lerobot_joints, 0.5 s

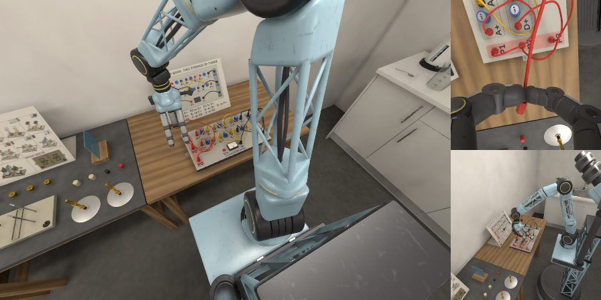R joints 14 14 36 116 -13 57 -139, 557 141 243, -5 -6 -100, -98 21 4, 0, tips 0 -12 159, 30 126 155, 0 7 162, -30 125 157. Torso joints 510. Base. Camera 4 173 789, 51 -24 -83, -43 -90 0
{"j1.pos": 14.0, "j2.pos": 14.4, "j3.pos": 35.6, "j4.pos": 116.0, "j5.pos": -12.6, "j6.pos": 56.9, "j7.pos": -139.4, "grip.pos": 0, "thumb_x.pos": 0.0, "thumb_y.pos": -12.5, "thumb_z.pos": 159.4, "index_x.pos": 30.3, "index_y.pos": 126.3, "index_z.pos": 155.2, "middle_x.pos": 0.0, "middle_y.pos": 7.0, "middle_z.pos": 161.5, "ring_x.pos": -30.3, "ring_y.pos": 124.7, "ring_z.pos": 157.0, "t1.pos": 509.9, "forward.pos": 0.0, "left.pos": 0.0, "turn_left.pos": 0.0}

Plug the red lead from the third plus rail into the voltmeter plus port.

{"j1.pos": 20.6, "j2.pos": -1.4, "j3.pos": 34.3, "j4.pos": 129.1, "j5.pos": -11.0, "j6.pos": 58.3, "j7.pos": -158.3, "grip.pos": 0, "thumb_x.pos": 0.0, "thumb_y.pos": -3.0, "thumb_z.pos": 153.9, "index_x.pos": 30.3, "index_y.pos": 126.3, "index_z.pos": 155.2, "middle_x.pos": 0.0, "middle_y.pos": -7.2, "middle_z.pos": 152.9, "ring_x.pos": -30.3, "ring_y.pos": 127.7, "ring_z.pos": 154.0, "t1.pos": 509.8, "forward.pos": 0.0, "left.pos": 0.0, "turn_left.pos": 0.0}
